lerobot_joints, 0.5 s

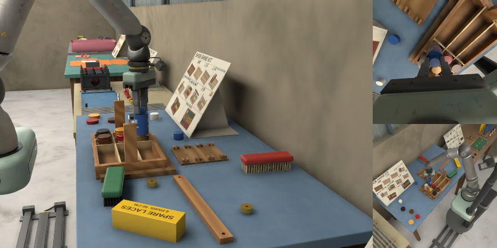R joints 6 22 28 115 -14 46 75, 465 129 140, 0 -1 -100, -71 -71 0, 27. Torso joints 518. Base. Camera 286 -1065 441, 26 92 -28, 96 -27 0
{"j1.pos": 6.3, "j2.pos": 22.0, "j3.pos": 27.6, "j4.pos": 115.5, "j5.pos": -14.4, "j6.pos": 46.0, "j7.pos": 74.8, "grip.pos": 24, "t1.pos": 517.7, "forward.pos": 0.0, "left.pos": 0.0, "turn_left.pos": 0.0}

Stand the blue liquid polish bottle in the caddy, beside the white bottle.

{"j1.pos": 4.8, "j2.pos": 24.8, "j3.pos": 26.0, "j4.pos": 116.8, "j5.pos": -16.4, "j6.pos": 42.0, "j7.pos": 76.6, "grip.pos": 0, "t1.pos": 517.7, "forward.pos": 0.0, "left.pos": 0.2, "turn_left.pos": 0.0}
